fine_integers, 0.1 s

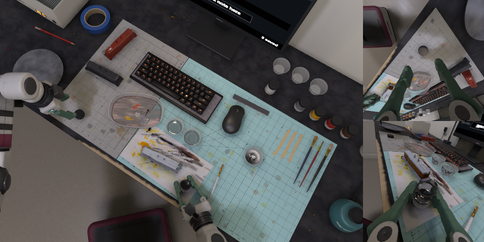R 256 -282 24, 92 19 -34, 20 -98 0, 29. L 560 32 112, 5 -22 -97, 97 23 0, 52. Camera 176 -234 1015, 28 -8 -96, -21 -98 2
25606,-28249,2394,-24686,-2543,-17307,2925,55994,3239,11221,18375,23144,-2135,5170

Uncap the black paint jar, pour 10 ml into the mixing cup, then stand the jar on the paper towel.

25608,-28252,2389,-24686,-2543,-17302,0,56001,3238,11221,18370,23146,-2139,5170
